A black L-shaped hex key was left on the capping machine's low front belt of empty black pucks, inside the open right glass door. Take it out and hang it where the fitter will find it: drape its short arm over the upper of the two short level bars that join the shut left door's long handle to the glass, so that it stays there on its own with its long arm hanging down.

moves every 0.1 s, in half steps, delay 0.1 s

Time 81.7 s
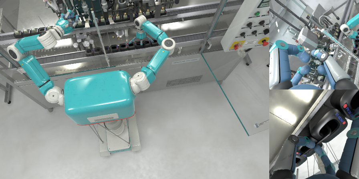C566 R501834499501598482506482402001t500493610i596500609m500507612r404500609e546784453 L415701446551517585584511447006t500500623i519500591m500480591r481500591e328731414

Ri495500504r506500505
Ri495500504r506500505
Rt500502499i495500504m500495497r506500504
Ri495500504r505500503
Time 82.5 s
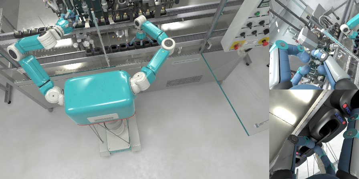C566 R501834499502598481506481402000t500493610i592500613m500506610r415500617e546784453 L415701446551517585584511447006t500500623i519500591m500480591r481500591e328731414

R499496498
hold
R501496497t500504497
hold
R500496500
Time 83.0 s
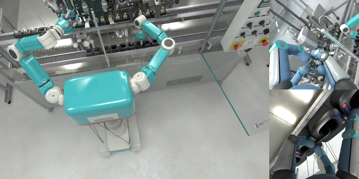C566 R501834499502598481506481402000t500492610i589500614m500506611r421500620e546784453 L415701446551517585584511447006t500500623i519500591m500480591r481500591e328731414

R500490500
R499480498
R501468497
R502460499
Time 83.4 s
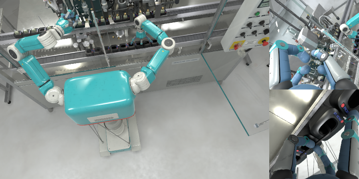C566 R501832499501598481506481402000t500493610i588500616m500506611r421500620e546783453 L415702446551517585584511447006t500500623i519500591m500480591r481500591e328731414

R502458499m500497499
R499462498
R499476498
hold
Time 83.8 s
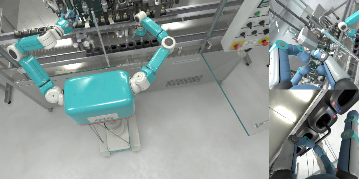C566 R501824499501598481506481402000t500493610i587500616m500506611r421500620e545780453 L415701446551517585584511447006t500500623i519500591m500480591r481500591e328731414

hold
R493488499504494503500
R481478499507486508500
R474470498511476512500
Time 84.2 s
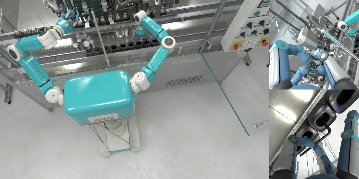C566 R500822499501598482508482402000t500493610i587500616m500506611r421500620e545779453 L415702446551517585584511447006t500500623i519500591m500480591r481500591e328731414

R470464496513472516500
R468460495515470515500
R468460492515468515500
R470462491515468515500
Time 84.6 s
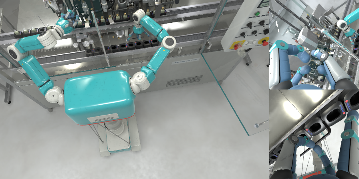C566 R494815499494599491529493405000t500493610i587500616m500506611r421500620e546777452 L415701446551517585584511447006t500500623i519500591m500480591r481500591e328731414

R472462490517470514500
R474464487517470514500
R473464485517468514500
R475466484518468513500
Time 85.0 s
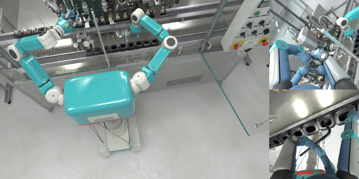C566 R487808497484599500551508414000t500493610i587500616m500506611r421500620e547776451 L415702446551517585584511447006t500500623i519500591m500480591r481500591e328731414

R477468483518470513500
R479470482518470513500e515490485
R479470479520470512500
R481470478521470509500
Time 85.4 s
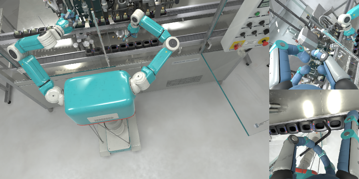C566 R482801494474596509568524431000t500493610i587500616m500506611r421500620e550774448 L415702446551517585584511447006t500500623i519500591m500480591r481500591e328731414

R482470476521470509500
R482472476520470512500
R484470475522470511500
R485466474523472508500
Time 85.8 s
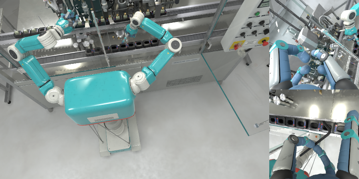C566 R477795490464592517579539453000t500493610i587500616m500506611r421500620e553773445 L415701446551517585584511447006t500500623i519500591m500480591r481500591e328731414

R485462472523472508500
R486460471523472508500
R486460471524472507500
R488460470524472507500
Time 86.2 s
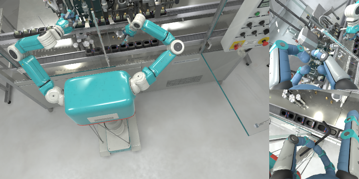C566 R474787484455586524584550478000t500493610i587500616m500506611r421500620e557772441 L415702446551517585584511447006t500500623i519500591m500480591r481500591e328731414

R488458470524472507500
R489458472526474506500
R491460471526474506500
R490460469526474506500
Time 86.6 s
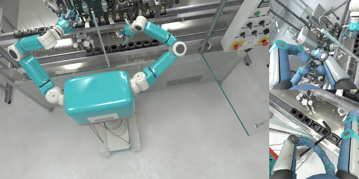C566 R471779478445578530583555506000t500493610i587500616m500506611r421500620e559771438 L415702446551517585584511447006t500500623i519500591m500480591r481500591e328731414

R490460469528474505500
R491460471529476507500 L502504499
R491460471529476507500 L503514501
R489460472530476504500 L503524505
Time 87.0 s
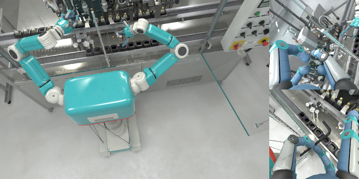C566 R469770472436569534577555534000t500493610i587500616m500506611r421500620e562770434 L415702446551517585584511447006t500500623i519500591m500480591r481500591e328732414

R487460473530476504500 L504530507
R488462475530478504500 L504532507
R488462475530478504500 L506532506498500501500
R486464476531480503500 L505530504
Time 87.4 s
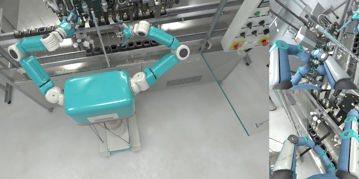C566 R466763467429560536568548555000t500493610i587500616m500506611r421500620e563770433 L415708448551517585584511447006t500500623i519500591m500480591r481500591e327734416

R483464477531480503500 L505530504
R481464478531480503500e496498505 L504532507
R478464480532480505500 L504532507
R477466483532482505500 L506532506
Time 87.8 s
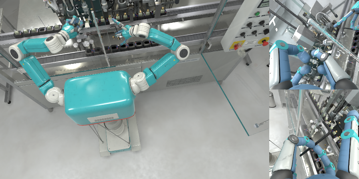C566 R462754461421549538556531577000t500493610i587500616m500506611r421500620e563770433 L417716450551518584584511447006t500500623i519500591m500480591r481500591e325737418

R472468486533482502500 L505530504
R467468486533482502500 L504532507
R465470487533484502500 L504530507
R472478490527488503500 L504522503
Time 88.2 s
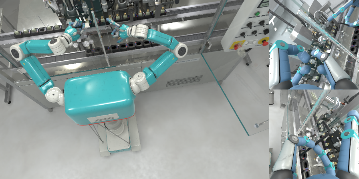C566 R457748459416539537545514588000t500493610i587500616m500506611r421500620e559771438 L418722451551518584584511447006t500500623i519500591m500480591r481500591e324740420

R480484493518492504500 L503516501
R488490495510496501500
hold
hold
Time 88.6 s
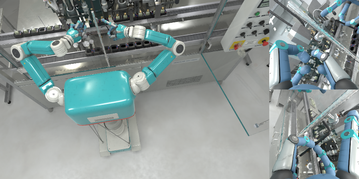C566 R451744457412530536538498593000t500493610i587500616m500506611r421500620e556771442 L418727452551518584584511447006t500500623i519500591m500480591r481500591e324742421

hold
hold
R499490507
R497482515
R495478519
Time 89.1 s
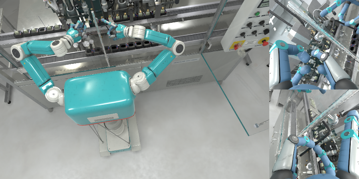C566 R451743458412530537538498593000t500493610i587500616m500506611r421500620e555770442 L418727452551518584584511447006t500500623i519500591m500480591r481500591e324742421

R492478518 L503498501
R483478514 L512494509
R473482508 L521490518
R467490502500500500500 L526488522
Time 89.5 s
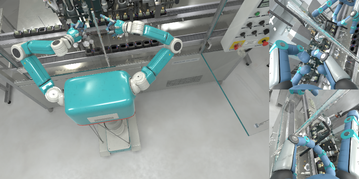C566 R449739462412530536538498593000t500493610i587500616m500506611r421500620e551769446 L419727453550518584584510447006t500500623i519500591m500480591r481500591e325742421

R466500496 L526488522501500497500
R471506493 L527492519
R478506494 L526498518
R485504494 L522500515
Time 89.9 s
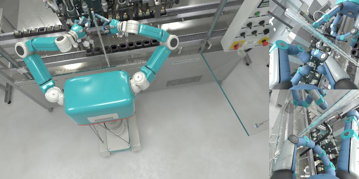C566 R442739462412531536538498593000t500493610i587500616m500506611r421500620e546766450 L425725458551517584584510447006t500500623i519500591m500480591r481500591e331741425

R491502496 L515500510
L506498503
hold
hold
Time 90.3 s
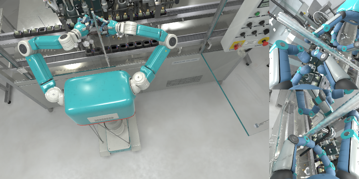C566 R439740462412531536538499593000t500493610i587500616m500506611r421500620e544766451 L428726461551517584584510447006t500500623i519500591m500480591r481500591e334741426

L504506500
L505512502
R499500498 L504512503
R496502497 L503508501
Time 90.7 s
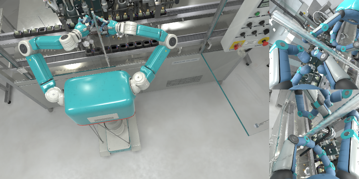C566 R439740461412530536538499593000t500493610i587500616m500506611r421500620e544766451 L429727461551517584584510447006t500500623i519500591m500480591r481500591e334742427

R495502496 L502504499
R497500495
R497498495 L501500497
R498498497
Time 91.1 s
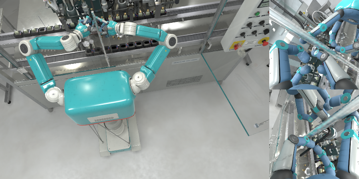C566 R439741461412530536538499593000t500493610i587500616m500506611r421500620e544766451 L429729462551517584584510447006t500500623i519500591m500480591r481500591e334743427

hold
R499498498
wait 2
L499498498
R499498498 L497498499
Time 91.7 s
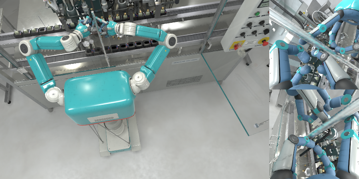C566 R438741461412530536538499593000t500493610i587500616m500506611r421500620e544766451 L429729462551517584584510447006t500500623i519500591m500480591r481500591e334743427

L496496500
R497500499
hold
R501498497
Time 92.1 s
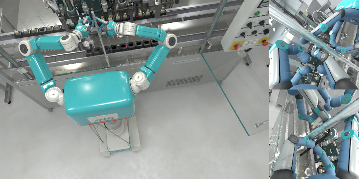C566 R438741461412530536538499593000t500493610i587500616m500506611r421500620e543766451 L428729462551517584584510447006t500500623i519500591m500480591r481500591e333743427

hold
L499498498
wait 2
L501500497
hold
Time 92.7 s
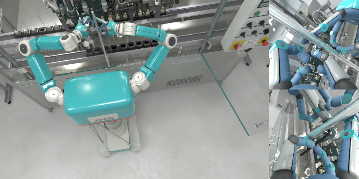C566 R438741461412530536538499593000t500493610i587500616m500506611r421500620e543766451 L428729462551517584584510447006t500500623i519500591m500480591r481500591e333743427

hold
R499498498
Rt500503497m500498499
Rt500501499m500499500
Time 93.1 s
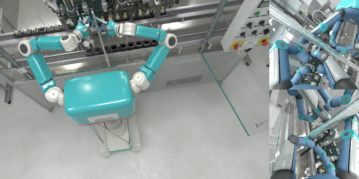C566 R438741461412530536538499593000t500493610i587500616m500506611r421500620e543766451 L428729462551517584584510447006t500500623i519500591m500480591r481500591e333743427

Rt500499500m500501500
Rt500498500m500502500
Rt500497500m500503500
hold
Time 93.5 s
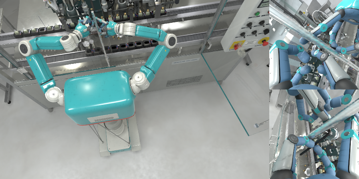C566 R438741461412530536538499593003t500491610i587500616m500507611r421500620e543766451 L428729462551517584584510447006t500500623i519500591m500480591r481500591e333743427

Rt500499500
hold
Ri503500498m500502500r494500497
Ri505500496r489500493
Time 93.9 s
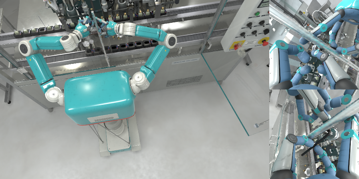C566 R438741461412530536538499593006t500490611i587500616m500509611r421500620e543766451 L428729462551517584584510447006t500500623i519500591m500480591r481500591e333743427

Rr487500492
Rt500500501r489500493
Ri503500497r493500495
Rr497500497
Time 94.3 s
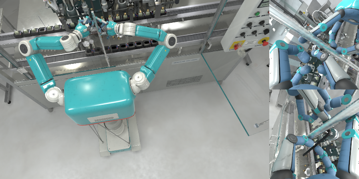C566 R438741461412530536538499593008t500490611i590500614m500511611r406500611e543766451 L428729462551517584584510447006t500500623i519500591m500480591r481500591e333743427

R501496497i504500497r498500498
R503496496r498500498
R505496497i503500497r497500497
R507496496i503500497
R510494494i503500497
